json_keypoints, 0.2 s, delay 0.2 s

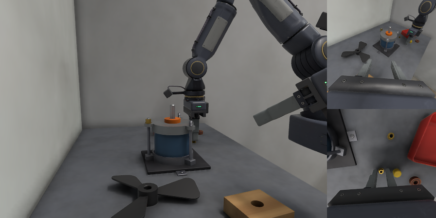R 372 -398 23, 0 0 -100, -29 -96 0, 24. L 443 -36 157, 35 -77 -53, -91 -41 0, 56. Base. Camera 790 266 235, -42 -90 -15, -91 42 -1
{"right": {"points": [371.4, -397.6, 142.9, 378.0, -376.6, 22.8, 365.1, -419.1, 22.9]}, "left": {"points": [401.3, 57.0, 220.9, 408.8, -51.3, 157.1, 477.8, -20.0, 157.2]}, "base": [0.0, 0.0, 0.000]}

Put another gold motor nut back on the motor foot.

{"right": {"points": [371.2, -397.7, 135.3, 377.8, -376.7, 15.3, 365.0, -419.2, 15.4]}, "left": {"points": [401.5, 57.1, 220.7, 408.9, -51.2, 157.0, 478.0, -20.0, 157.1]}, "base": [0.2, 0.0, 0.000]}
